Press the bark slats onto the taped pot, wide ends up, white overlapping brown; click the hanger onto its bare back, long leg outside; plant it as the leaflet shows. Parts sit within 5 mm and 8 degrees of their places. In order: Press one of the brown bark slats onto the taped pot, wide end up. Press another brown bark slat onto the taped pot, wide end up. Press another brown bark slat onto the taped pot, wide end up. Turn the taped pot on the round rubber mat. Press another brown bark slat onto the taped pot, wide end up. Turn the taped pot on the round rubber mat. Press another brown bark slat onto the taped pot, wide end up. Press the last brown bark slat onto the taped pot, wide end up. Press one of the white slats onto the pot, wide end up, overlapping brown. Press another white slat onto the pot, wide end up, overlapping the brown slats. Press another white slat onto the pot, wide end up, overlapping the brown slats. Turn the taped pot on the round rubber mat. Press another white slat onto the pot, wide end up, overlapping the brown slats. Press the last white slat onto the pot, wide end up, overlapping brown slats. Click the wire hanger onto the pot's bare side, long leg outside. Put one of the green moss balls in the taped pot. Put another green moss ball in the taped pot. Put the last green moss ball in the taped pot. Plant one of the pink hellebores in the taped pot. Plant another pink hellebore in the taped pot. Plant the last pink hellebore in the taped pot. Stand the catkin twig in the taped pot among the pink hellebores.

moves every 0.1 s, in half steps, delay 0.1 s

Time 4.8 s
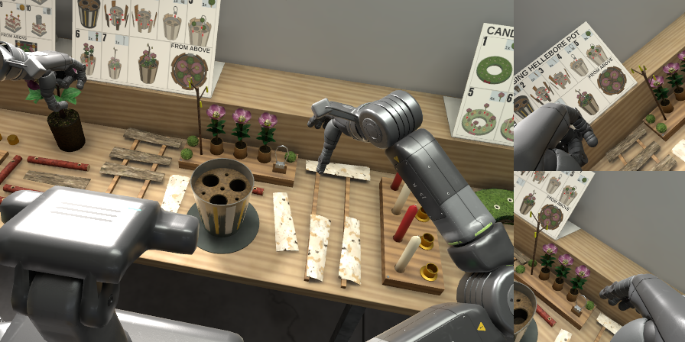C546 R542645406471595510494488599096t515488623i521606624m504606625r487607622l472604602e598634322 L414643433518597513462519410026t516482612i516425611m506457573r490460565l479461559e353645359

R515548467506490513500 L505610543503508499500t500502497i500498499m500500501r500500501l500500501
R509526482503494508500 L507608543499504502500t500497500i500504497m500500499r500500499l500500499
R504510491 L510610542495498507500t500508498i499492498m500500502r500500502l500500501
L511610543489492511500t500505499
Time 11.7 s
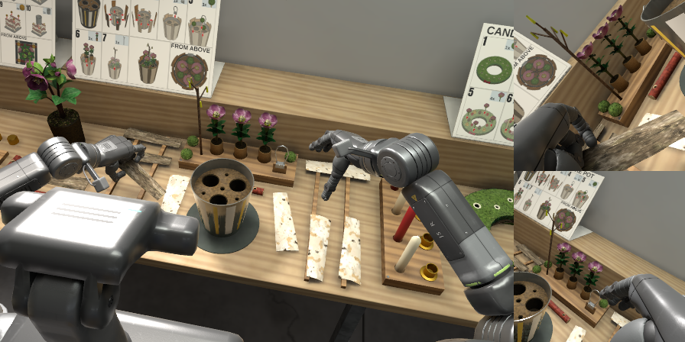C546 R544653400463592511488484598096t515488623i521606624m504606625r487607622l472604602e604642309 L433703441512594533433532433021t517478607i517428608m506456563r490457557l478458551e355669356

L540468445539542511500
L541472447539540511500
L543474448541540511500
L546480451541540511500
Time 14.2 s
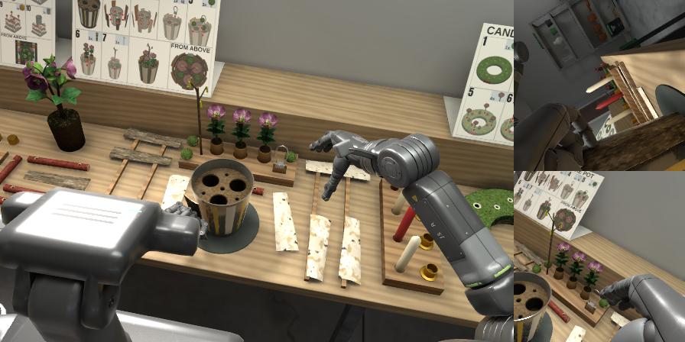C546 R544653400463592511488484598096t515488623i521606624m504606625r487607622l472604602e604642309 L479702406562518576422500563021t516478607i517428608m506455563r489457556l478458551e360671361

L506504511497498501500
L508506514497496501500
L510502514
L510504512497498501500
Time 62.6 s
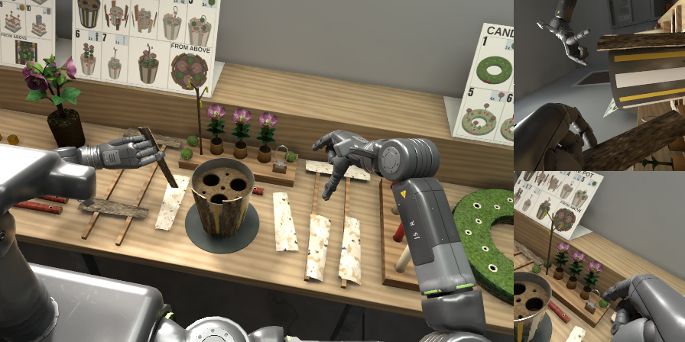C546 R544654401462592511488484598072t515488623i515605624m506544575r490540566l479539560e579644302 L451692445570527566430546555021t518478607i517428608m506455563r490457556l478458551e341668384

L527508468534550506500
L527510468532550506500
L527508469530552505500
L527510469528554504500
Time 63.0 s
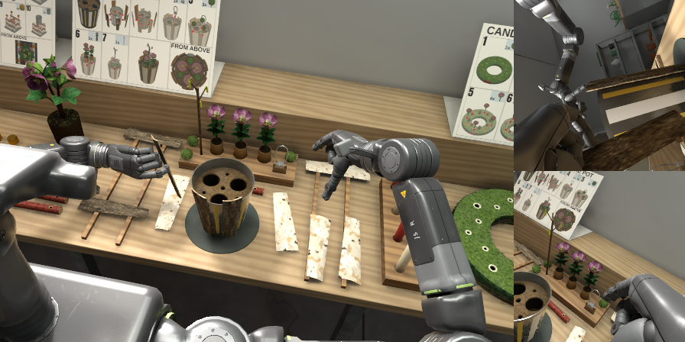C546 R544654401462592511488484598072t515488623i515605624m506544575r490540566l479539560e579644302 L458693438589516543454527584021t518478607i517428608m506455563r490457556l478458551e350665391

L525510469528554506500
L525510469526554506500
L525512473519548505500
L526516478515540506500
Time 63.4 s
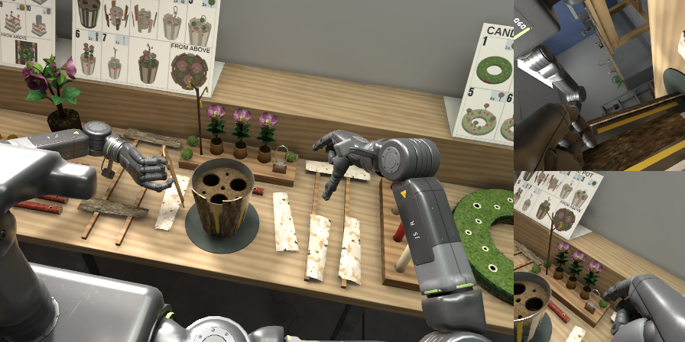C546 R544654401462592511488484598072t515488623i515605624m506544575r490540566l479539560e579644302 L463696431598515510488508599021t518478607i517428608m506455563r490457556l478458551e366663397

L526518482511528504500
L527518487507518503500
L521516491
L514512497
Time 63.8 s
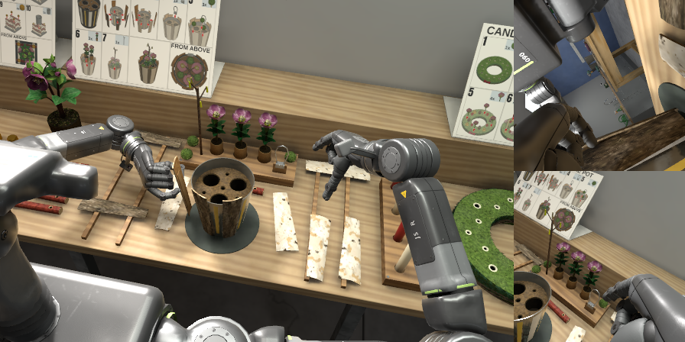C546 R544654401462592511488484598072t515488623i515605624m506544575r490540566l479539560e579644302 L469700427598518490510499599021t518478607i517428608m506455563r490457556l478458551e381664400

L505506498
hold
Lt499492497
hold
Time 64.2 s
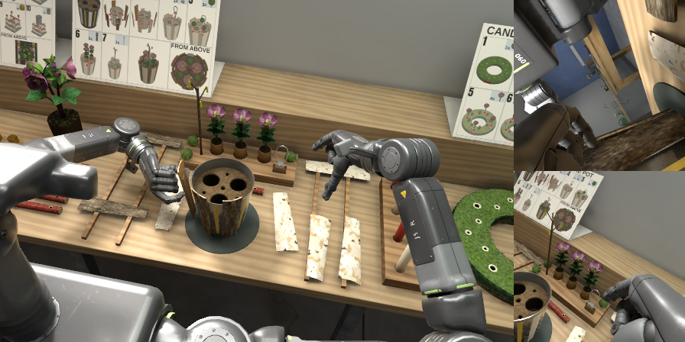C546 R544654401462592511488484598072t515488623i515605624m506544575r490540566l479539560e579644302 L471702426598518489511499599021t518478607i517428608m506455563r490457556l478458551e383665400

hold
hold
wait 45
Lt499492498i502509497
hold
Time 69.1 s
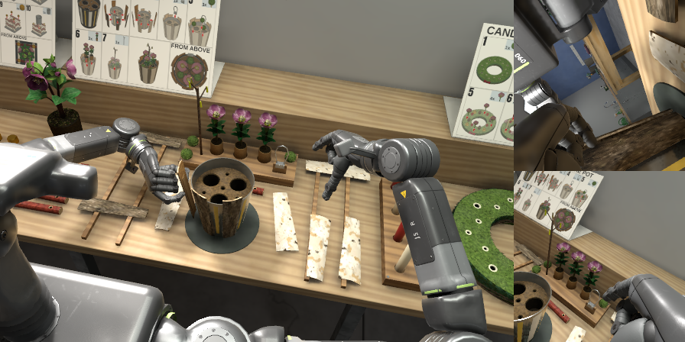C546 R544654401462592511488484598072t515488623i515605624m506544575r490540566l479539560e579644302 L471702426598518489511499599021t517478606i517428608m506455563r490457556l478458551e383665400

hold
Lt499494498i501507497
Lt499497499i500505498
Lm500500501r500500501
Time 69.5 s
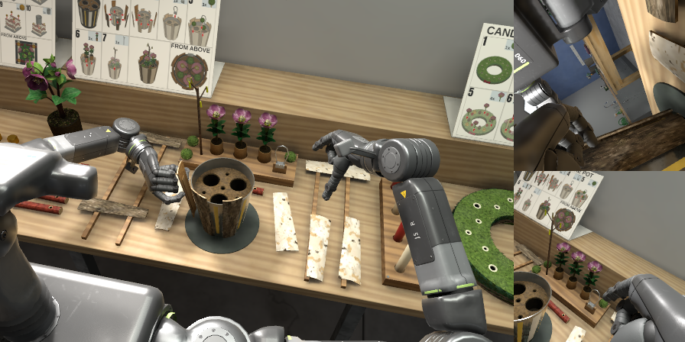C546 R544654401462592511488484598072t515488623i515605624m506544575r490540566l479539560e579644302 L471702426598518489511499599021t516478607i517428608m506455563r490457556l478458551e383665400

Lm500500502r500501501l501500501
Lt500496499
hold
hold
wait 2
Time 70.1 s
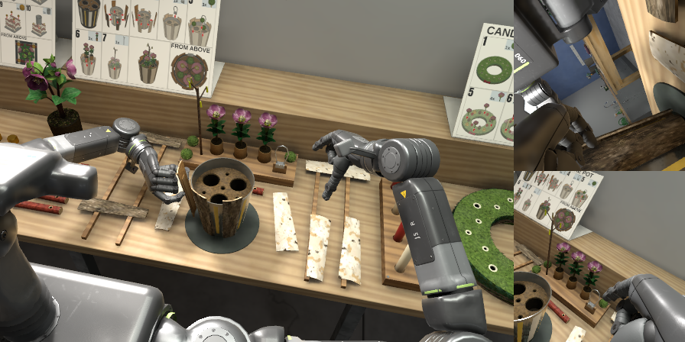C546 R544654401462592511488484598072t515488623i515605624m506544575r490540566l479539560e579644302 L471702426598518490511499599021t516478607i517428608m506455564r490458557l479459552e383665400

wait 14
Lt502496499i501504499m500500501r500500501
hold
hold
hold
hold
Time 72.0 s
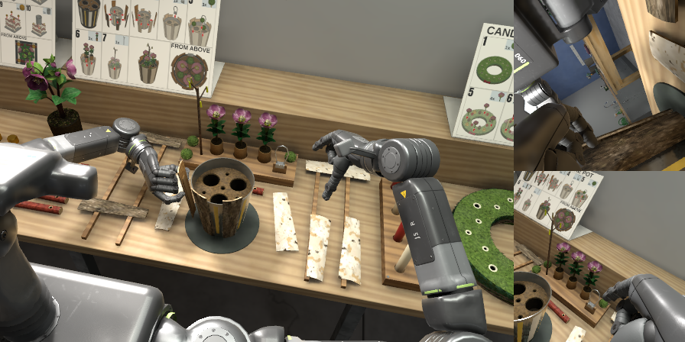C546 R544654401462592511488484598072t515488623i515605624m506544575r490540566l479539560e579644302 L471702426598518489511499599021t517478607i517428608m506455565r490458558l479459552e383665400

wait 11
L501498498
L505500498
L511504498
L516506498
L519504496502500501500
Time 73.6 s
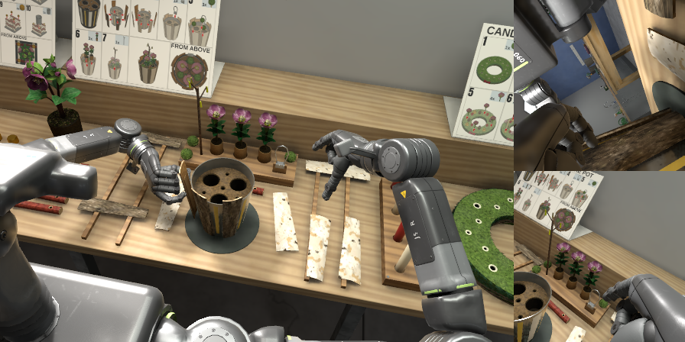C546 R544654401462592511488484598072t515488623i515605624m506544575r490540566l479539560e579644302 L472702426598518490511499599021t517478607i517428608m506455565r490458558l479459552e385666400

L516502498
L511500498
L510500497
L505498498
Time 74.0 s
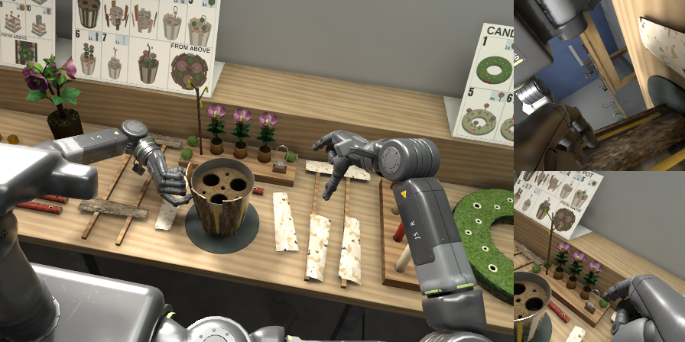C546 R544654401462592511488484598072t515488623i515605624m506544575r490540566l479539560e579644302 L476703426598518489511498599021t517478607i517428608m506455565r490458558l479459552e388666399

L503498497
L501498498500500496500
L501498498498500493500
L501498498499500491500t499495499
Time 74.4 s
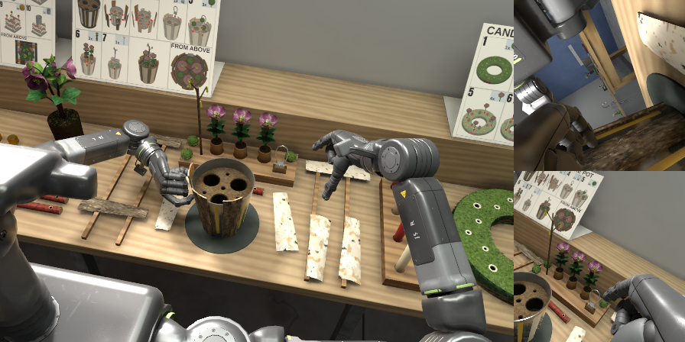C546 R544654401462592511488484598072t515488623i515605624m506544575r490540566l479539560e579644302 L477704426598517490511498599021t517478607i517428608m506455565r490458558l479459552e389667399

L499498497499500491500m500500499r500500499
L499498497
Li500505498l500500499
Lt500494498m500500499r500499499
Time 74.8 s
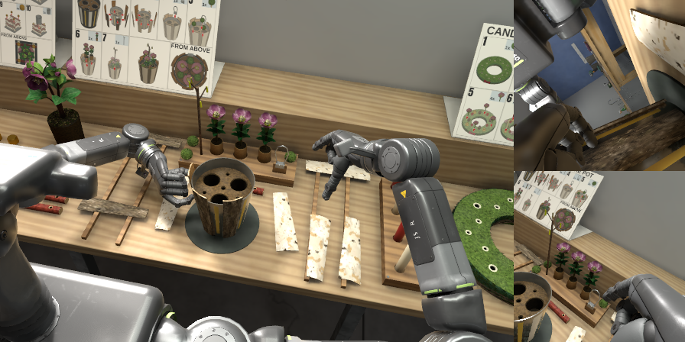C546 R544654401462592511488484598072t515488623i515605624m506544575r490540566l479539560e579644302 L477704426599512489511499599021t517478607i517428608m506455565r490458558l479459552e390669399

Lm500500498
Lt500493498i501506498r500499499
Lt500492498i501507498
hold
Lt500491497i501508497
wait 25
Lt500493498i501506498
Lt500495499i501505499
L496496499i501504499
L496494499t499496499i500503499m500500502r500501501l500500501
L496490499t499497499m500500503r500501502
L496488499i500502499m500501504l501501502
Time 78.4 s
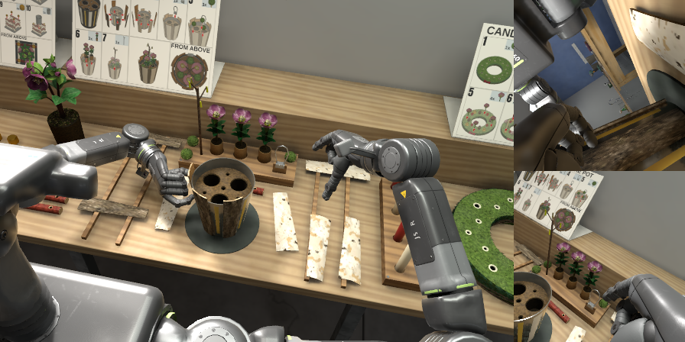C546 R544654401462592511488484598072t515488623i515605624m506544575r490540566l479539560e579644302 L477703426599512489511499599021t517478607i517428608m506455563r490457557l478459551e390669399

Lt499498499m500501503r500501503l501501503
L496494499m500501503
Li500502500r500501503l500501502
Lm500500502l500501502
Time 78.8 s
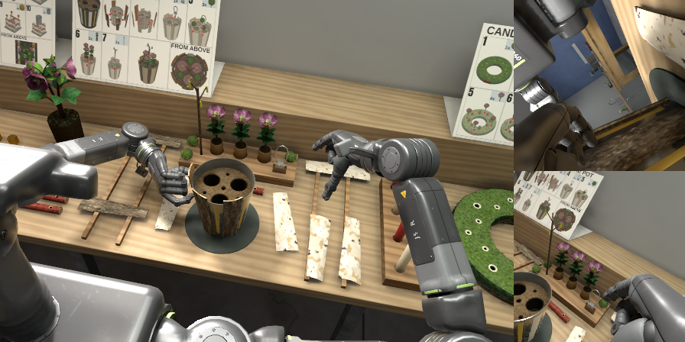C546 R544654401462592511488484598072t515488623i515605624m506544575r490540566l479539560e579644302 L477702426599512489511499599021t517478607i517428608m506456568r490459560l479460555e389668399

Lm500500502
Lr500500501
hold
Lm500500501
hold
Lr500500501
Ll500500501
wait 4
